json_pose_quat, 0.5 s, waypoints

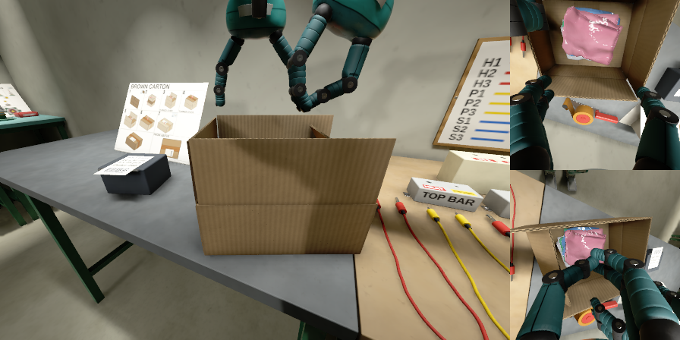R 467 -62 237, -6 38 -92, -1 93 38, 0, tips 0 -3 142, 12 2 144, -12 2 145. L 557 6 239, 12 -4 -99, -2 100 -4, 124, tips 0 71 145, 12 -70 146, -12 -70 147. Base. Head 2 25. Camera 200 2 259, 90 3 -43, 3 -100 0
{"right": {"position": [0.467, -0.062, 0.237], "rotation": [0.030, 0.012, -0.981, -0.192], "gripper": 0.000, "thumb": [0.000, -0.003, 0.142], "index": [0.012, 0.002, 0.144], "middle": [-0.012, 0.002, 0.145]}, "left": {"position": [0.557, 0.006, 0.239], "rotation": [0.058, -0.014, 0.998, -0.021], "gripper": 0.124, "thumb": [0.000, 0.071, 0.145], "index": [0.012, -0.070, 0.146], "middle": [-0.012, -0.070, 0.147]}, "base": [0.000, 0.000, 0.000], "head": [0.028, 0.444]}

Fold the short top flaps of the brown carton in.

{"right": {"position": [0.454, -0.062, 0.193], "rotation": [0.031, 0.013, -0.981, -0.193], "thumb": [0.000, -0.005, 0.142], "index": [0.012, 0.003, 0.145], "middle": [-0.012, 0.003, 0.145]}, "left": {"position": [0.569, 0.007, 0.194], "thumb": [0.000, 0.071, 0.146]}, "base": [0.000, 0.000, -0.001]}
